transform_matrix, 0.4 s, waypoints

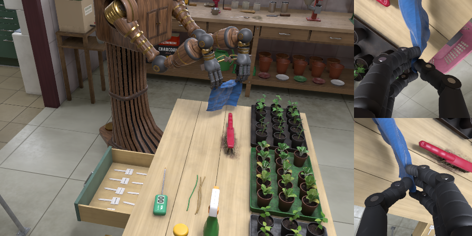R 650 -138 1000, 29 7 -95, 80 -56 20, 0, tips 0 -10 145, 23 -2 145, 0 7 148, -23 -1 145. L 712 24 990, 10 -14 -99, -83 54 -15, 0, tips 0 11 145, 23 3 145, 0 -7 148, -23 4 145. Camera 1387 -1511 1767, -49 69 -53, 81 59 2
right matrix: 0.517 0.804 0.293 0.650 0.826 -0.558 0.073 -0.138 0.222 0.205 -0.953 1.000; gripper: 0.000; thumb: 0.000 -0.010 0.145; index: 0.023 -0.002 0.145; middle: 0.000 0.007 0.148; ring: -0.023 -0.001 0.145
left matrix: -0.552 -0.829 0.095 0.712 -0.832 0.538 -0.135 0.024 0.061 -0.154 -0.986 0.990; gripper: 0.000; thumb: 0.000 0.011 0.145; index: 0.023 0.003 0.145; middle: 0.000 -0.007 0.148; ring: -0.023 0.004 0.145

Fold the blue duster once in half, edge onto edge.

right matrix: 0.544 0.808 0.226 0.676 0.835 -0.549 -0.047 -0.145 0.086 0.214 -0.973 1.000; thumb: 0.000 -0.001 0.141; middle: 0.000 -0.001 0.145; ring: -0.023 -0.002 0.145
left matrix: -0.553 -0.824 0.122 0.737 -0.832 0.553 -0.042 0.016 -0.033 -0.125 -0.992 0.989; thumb: 0.000 0.001 0.141; middle: 0.000 0.003 0.144; ring: -0.023 0.003 0.145
